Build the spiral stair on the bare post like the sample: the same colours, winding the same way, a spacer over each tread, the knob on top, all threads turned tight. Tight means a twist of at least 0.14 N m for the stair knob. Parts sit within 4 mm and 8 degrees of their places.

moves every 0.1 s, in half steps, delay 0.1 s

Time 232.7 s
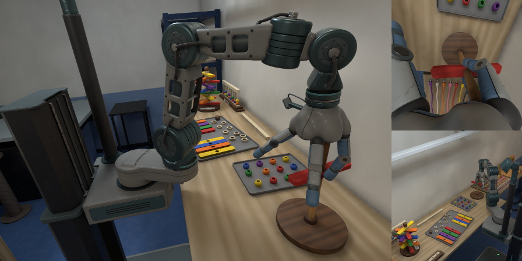C525 R559573355507600502589494454140t500374636i531500664m500533664r370500632e491502387

R496520500510500474500
R495522497509500476500
R496524498508500479500
R498530499505500485500
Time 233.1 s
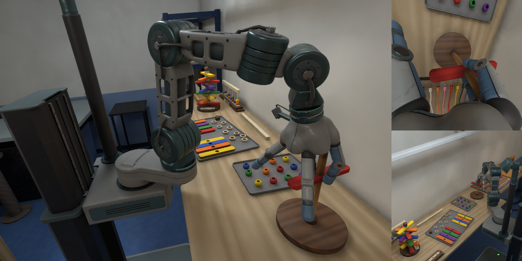C525 R559578355526596508586481453140t500374636i531500664m500533664r370500632e484501387

R498548499502500492500
R498570499
R499584502
R500586500500500500500
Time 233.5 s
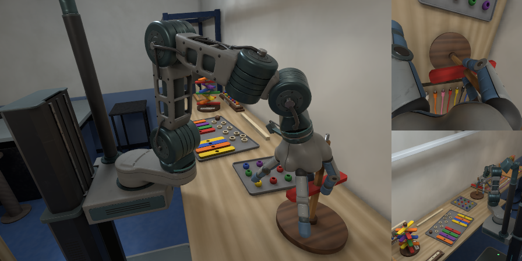C525 R559588355532594510585476453140t500374636i531500664m500533664r370500632e483501385

R500580500
R499572502
R499554502
R499534502
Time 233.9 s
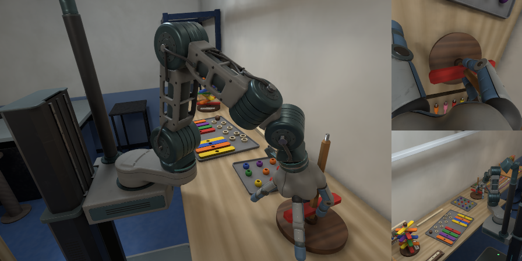C525 R559605355532594511585476453140t500374636i531500664m500533664r370500632e489503381

hold
R500504500
R500500500
hold
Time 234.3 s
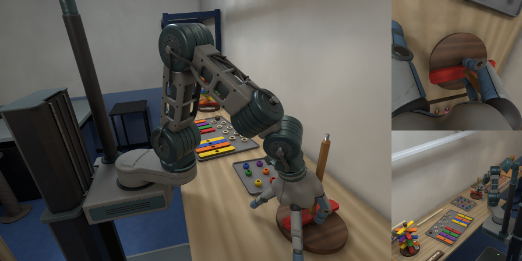C525 R559609355532594510585476453140t500374636i531500664m500533664r370500632e491503379

hold
Ri505500499m500505499
hold
hold
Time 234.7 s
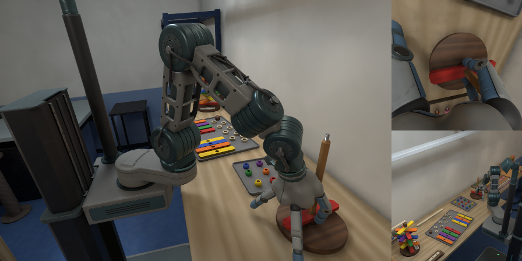C525 R559609355532594510585476453142t500374636i533500663m500535664r370500632e491503379

Ri504500499m500504499
Ri504500499m500504499
Ri504500499m500504499
Ri504500499m500504499
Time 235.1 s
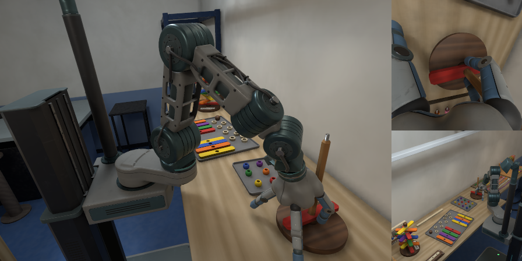C525 R559609355532594510585476453147t500374636i538500662m500539663r370500632e491503379

Ri504500499m500504499
Ri504500499m500504499
Ri504500499m500504499
Ri504500499m500504499
Ri502500499m500502499
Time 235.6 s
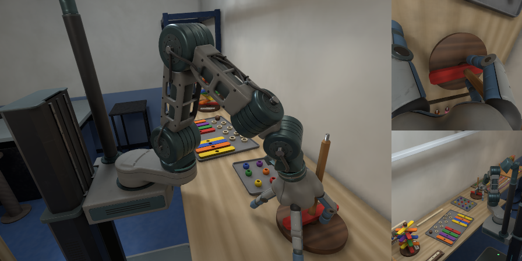C525 R559609355532594510585476453153t500374636i544500661m500545661r370500632e491503379

Ri501500499m500501499
R492496498499500502500i497500498m500497498r501500501
R481490493498500508500i496500497
R464478487494500517500m500496498
R444468482492500527500m500497498r502500502
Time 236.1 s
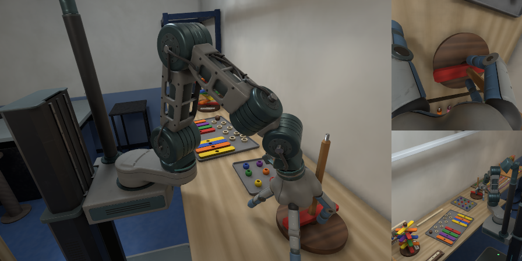C525 R556608354529595509586479453151t500374636i542500658m500544659r371500633e490503380

R431462487489500532500r502500502
R431462496488500534500r502500502
R441468525491502529500
R457480564494504522500
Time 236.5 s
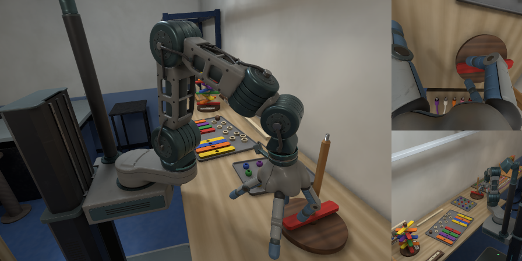C525 R542600352508600502589494454149t500374636i541500657m500541658r373500635e485501386

R471490595496504514500
R483496611498504508500
R487500616501504503500
R489500617
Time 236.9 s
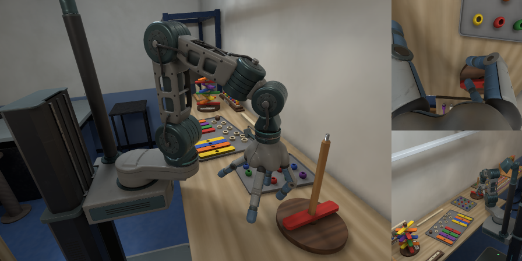C525 R536598371500600500587500451149t500374636i541500657m500541658r373500635e479500398

R489500617500504500500
R490500619
R491502617502504501500
R491502617502504501500
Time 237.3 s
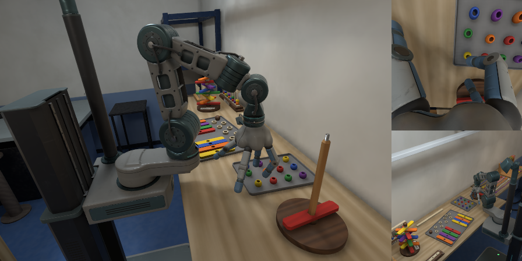C525 R534599396501600499586499449149t500374636i541500657m500541658r373500635e472501410

R490500615502504501500
R489500617502504501500
R489500617
R492500616502504501500
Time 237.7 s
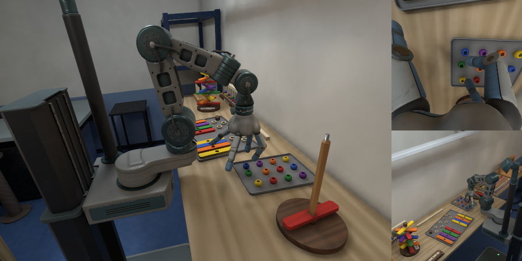C525 R532599420500600500584500446149t500374636i541500657m500541658r373500635e468501418

R492500616
R492502616501504498500
R492502616501504498500
R489500617
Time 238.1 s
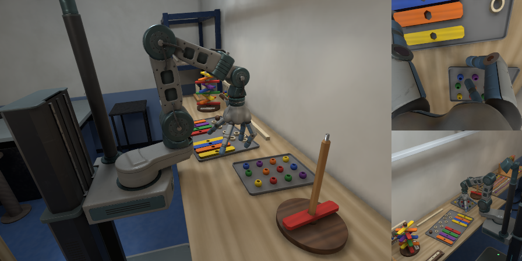C525 R530599445500600499582499443149t500374636i541500657m500541658r373500635e468501425

R489500617502502501500
R491500617502504501500
R491502613
R492502607501504498500
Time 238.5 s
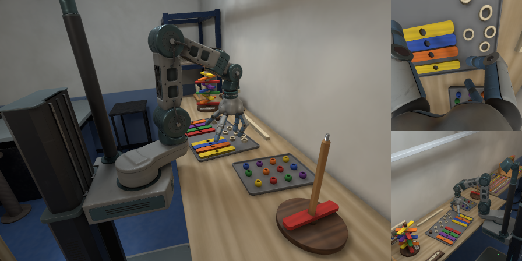C525 R528599469500600499581500441149t500374636i541500657m500541658r373500635e472501436

R494512588
R496532560503502499500
R498542532
R498538513
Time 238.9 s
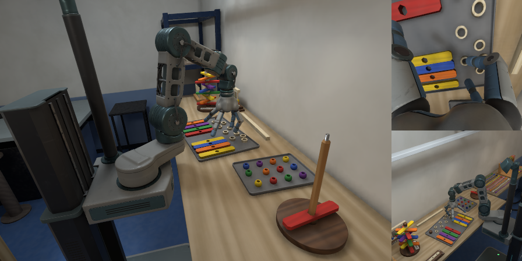C525 R527604486500600500580500439149t500374636i541500657m500541658r373500635e477502446

R499524502
R501512498
R502502496500500500500
hold
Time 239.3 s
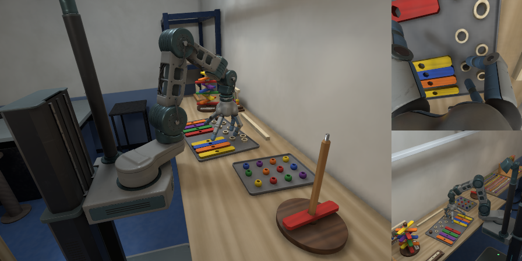C525 R527608486500600500580500440149t500374636i541500657m500541658r373500635e479503449

hold
R500500500
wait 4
R502508501r500500499
R503518499
R503526499r501500500
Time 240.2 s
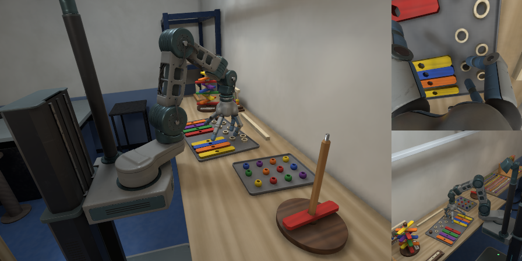C525 R527608486500600500580500440149t500374636i541500657m500541658r374500636e480503449

R501528498r498500499
R500524500r498500498
R500518500r498500498
R500510500
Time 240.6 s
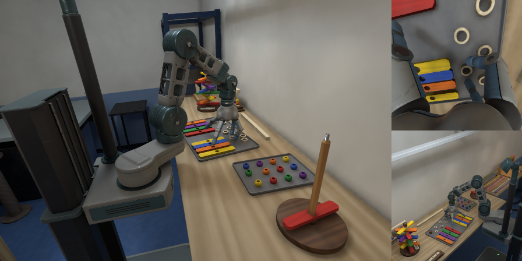C525 R527614486500600500580500439149t500374636i541500657m500541658r374500636e482504451

Rr499500499
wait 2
Ri497500501m500497501
hold
Ri497500501m500497501
Ri497500501m500497501
Ri497500501m500497501
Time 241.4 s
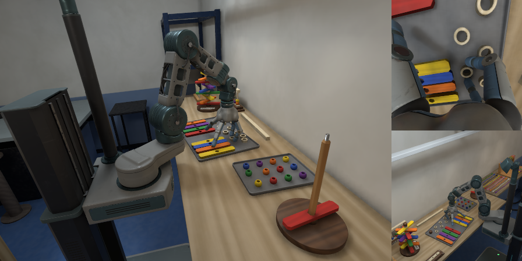C525 R527615486500600500580500440145t500374636i538500658m500538659r375500637e483505451

Ri497500501m500497501
Ri497500501m500497501
Ri497500501m500497501
Ri497500501m500497501
Ri497500501m500497501
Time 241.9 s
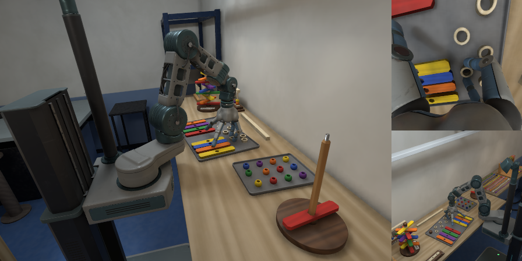C525 R527615486500600500580500439142t500374636i534500660m500534660r375500637e483505451

Ri497500501m500497501
Ri497500501m500497501
hold
R501492498i497500500m500497500
R502476496i497500500m500497500
R507460481
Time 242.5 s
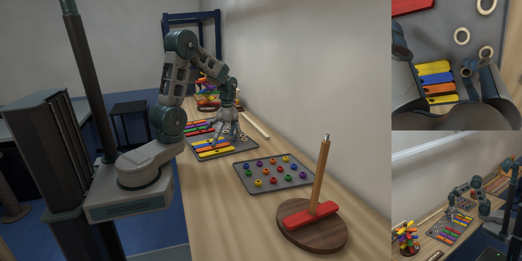C525 R527615486500600500580500440140t500374636i532500662m500533662r375500637e483504451

R512448457i497500500m500497500
R518442433
R524442416
R526444408
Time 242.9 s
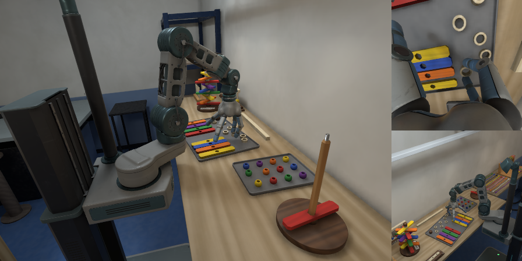C525 R529605478500600500580500440140t500374636i532500662m500532663r375500637e478502443

R528444405
R527444406
R528444407
R528446407
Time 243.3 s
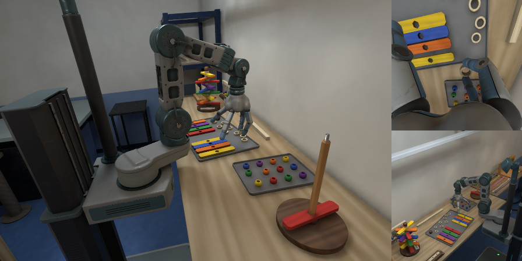C525 R535593459500600501580500440140t500374636i532500662m500532663r375500637e473500432

R528446407
R527446406
R527444406
R527444406
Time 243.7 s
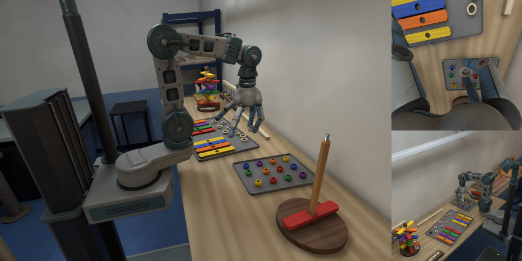C525 R541581440500600500580500440140t500374636i532500662m500532663r375500637e471500425

R528446407
R528446407
R528446407
R528446409
